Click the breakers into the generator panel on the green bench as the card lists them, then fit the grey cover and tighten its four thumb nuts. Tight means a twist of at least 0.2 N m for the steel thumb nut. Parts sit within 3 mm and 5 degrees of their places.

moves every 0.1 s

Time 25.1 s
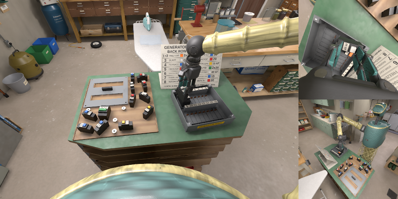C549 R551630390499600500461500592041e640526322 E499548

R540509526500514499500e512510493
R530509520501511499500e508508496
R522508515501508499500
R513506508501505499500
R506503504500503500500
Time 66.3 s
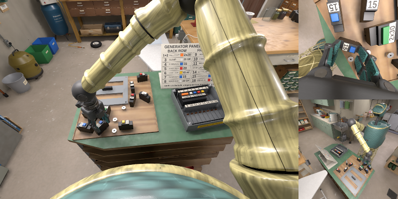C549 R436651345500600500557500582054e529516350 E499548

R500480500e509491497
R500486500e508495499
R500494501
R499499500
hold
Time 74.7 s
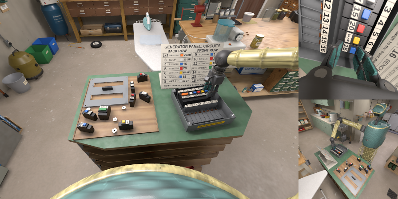C549 R593654406500600500481500598041e655545315 E499548

R500496499
R500495499
hold
hold
R499498499500500500500
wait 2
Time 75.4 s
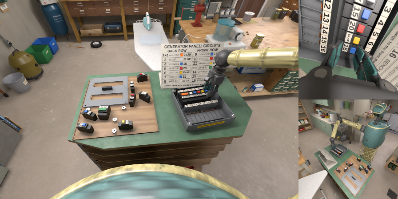C549 R593654405500600500481500598041e654545315 E499548

hold
R499499499
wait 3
R500499499500500500513
hold
hold
R499499500
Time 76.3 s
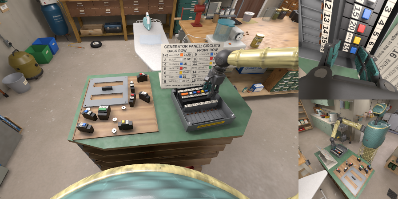C549 R593654405500600500481500598054e654545315 E499548

R498497500
R498490500
R497481501
R491473501
R482470503e494488502
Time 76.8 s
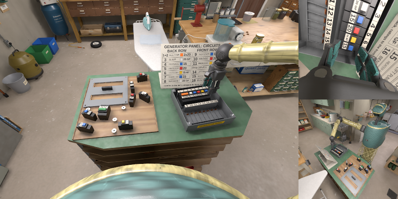C549 R590645406499600500481500598054e654541314 E499548

R472479505e488490511
R463491506e481491519
R452497508e473491527
R442499510e466492533
R435499511e459493537
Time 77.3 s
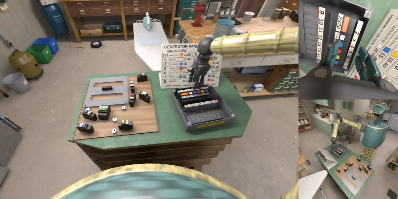C549 R565641410500600500481500598054e641536326 E499548

R430499512e454493537
R428500512e451494536
R428499512e449497535
R428499512e447499533
R428500512501499500500e445500530
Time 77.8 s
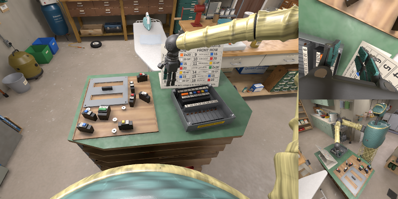C549 R525640417500600500481500598054e613533345 E499548

R428501513e443503528
R429502513e443506525
R431502512e444508522
R436504511e445510519
R444505510e452510514
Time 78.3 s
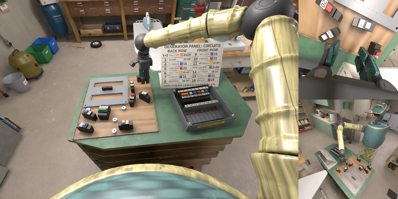C549 R487642423500600500480501598054e581537359 E499548

R454507509e460511511
R466505507
R476504505
R486502503
R493501502
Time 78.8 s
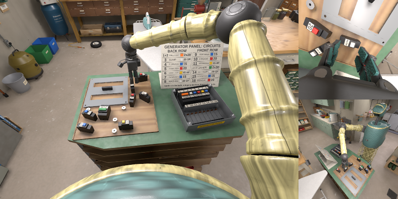C549 R472645426500600500480500598054e565541362 E499548

hold
hold
R500500500
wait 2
R501500500
hold
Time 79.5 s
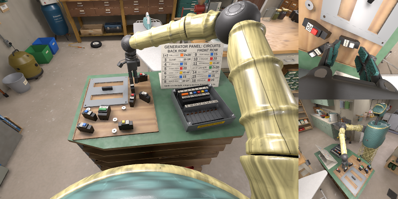C549 R472645426500600500480500598054e564541362 E499548

hold
hold
R500510499
R501520500500501500500e501513503
R501523500
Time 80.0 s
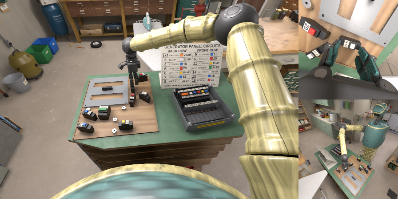C549 R472649426500600500480500598054e564544363 E499548

R501518500
R500509499
hold
R500500500
R500500501500500500477
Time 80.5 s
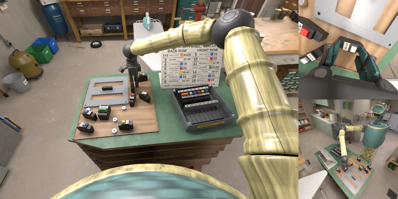C549 R473654426500600500481500598054e564546364 E499548

R500500500
hold
hold
R500500500
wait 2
R500494500
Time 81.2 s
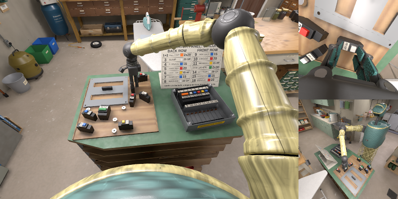C549 R473654426500600500481500598041e564546364 E499548

R500485500
R500469500
R501456499e507478493
R504451498e511478492
R509455498e513478491
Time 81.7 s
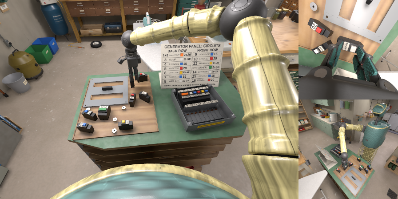C549 R474637426500600501481499598041e567537361 E499548

R519469497e519482492
R527482496e526488492
R538493494e534492491
R547497493e541493488
R557499491e549494485
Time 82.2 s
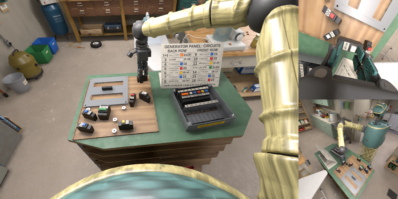C549 R491627423500600501481499598041e584530355 E499548

R564499490e554495481
R568500489e556497478
R570500488e556499475
R571499489e555500472
R571500488e553503470
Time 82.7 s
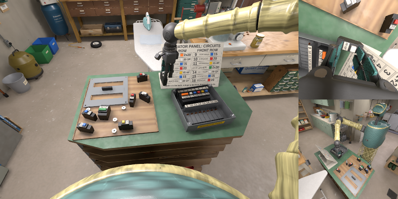C549 R525628418499600501481499598041e614528342 E499548

R571500488e551505468
R570500489e548506467
R570501490e545508466
R569503490e543510465
R567505489e540514466
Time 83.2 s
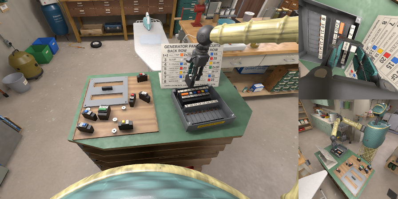C549 R568628412499600501481499598041e642533323 E499548

R562506490
R554508492
R545508494
R534506495e517512483
R524504496e512510488
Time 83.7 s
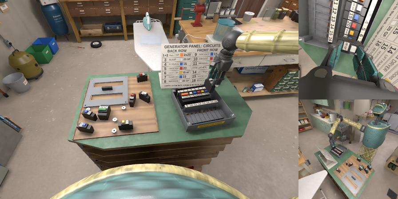C549 R596633408500600500481500598041e657539309 E499548

R515503497
R508501499500499500500
hold
hold
hold
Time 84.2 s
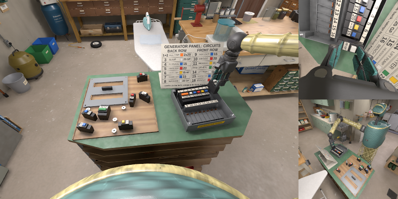C549 R601634407500600500480500598041e659541307 E499548

hold
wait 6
R499510500
R498523500500501501500
R498529500
R499529500
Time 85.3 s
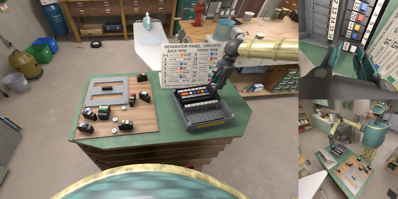C549 R600642407499600500481500598041e658543309 E499548

R499523500e500511505
R499517499
R499514499
R499513500
R499512500
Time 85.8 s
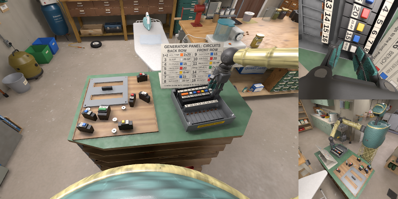C549 R600653407499600500481500598041e657547312 E499548

R499510500
R499510500
R500509500
R500503500
R500496500
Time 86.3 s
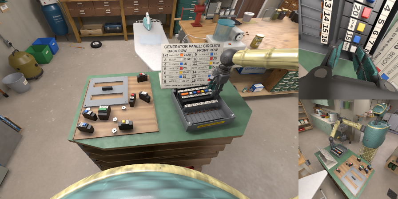C549 R600653407499600500481500598041e657547312 E499548

R500495500
hold
hold
R499498499
hold
hold
hold
R499499499
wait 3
R499499499500500500513
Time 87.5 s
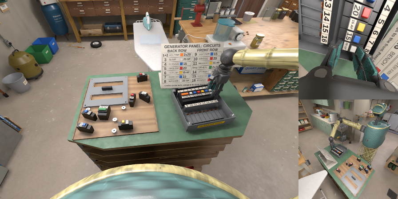C549 R600653407499600500481500598041e657546312 E499548

hold
hold
hold
R500498500
R499490500
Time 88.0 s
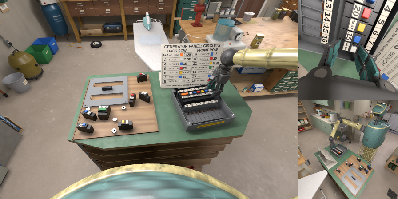C549 R600653407499600500481500598054e657546312 E499548

R497481499500501500500
R490473497500502500500
R483471495500504500500
R474480491499508500500e496490501
R465491488499511500500e492492507
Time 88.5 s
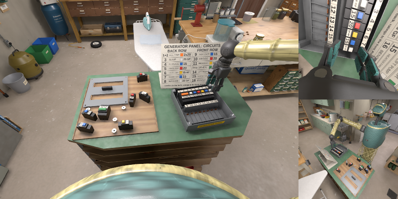C549 R593641405499600500488500599054e656540311 E499548

R455498485500513500500e486489513
R446499482500515500500e481486517
R438499478499518500500e476484521
R433499477499520500500e471482525
R432499477500520500500e466481527
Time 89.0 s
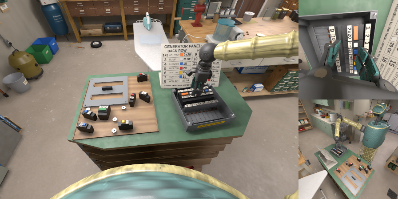C549 R563640394500600500519500598054e644532321 E499548

R432500477500520500500e461481528
R431500476499520501500e457482528
R431499476499520501500e453482528
R432499477500520500500e450483527
R431499477500520501500e445484526
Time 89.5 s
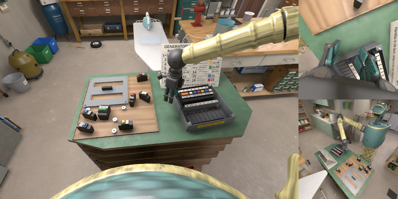C549 R525640381500600500555500583054e619521336 E499548

R430499476500520501500e442484524
R431499477500520501500e439485522
R431500477499520501500e436487519
R431500478499520500500e434489516
R431500478500520500500e432490512
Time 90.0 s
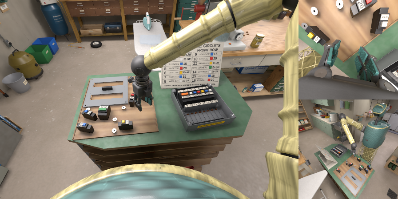C549 R487640368500600500583500556054e583513347 E499548

R431500477500520501500e431491507
R431501477500521501500e431493504
R431502478500520501500e431496500
R430503478500520501500e430498497
R431504478500520501500e431500493
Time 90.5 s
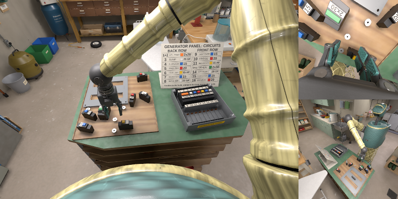C549 R449642355500600500598500520054e544510348 E499548

R435504479501519501500e435502490
R440504480501518501500e441505489
R447503483500515501500e450505489
R456503487500512501500e459505489
R467502490500510501500e470505491
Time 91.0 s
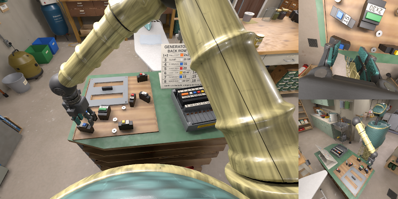C549 R418644344501600500599499489054e513512342 E499548

R476501493500507501500e479504493
R485500496500504501500e487502496
R492500498500502501500e494501498
Re498501500
R500500500
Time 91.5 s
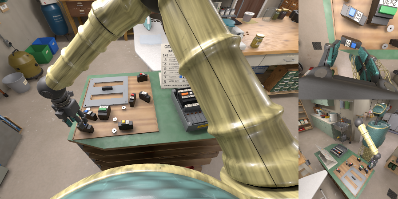C549 R410644341500600500598500482054e506513340 E499548

hold
hold
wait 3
R501500500
hold
hold
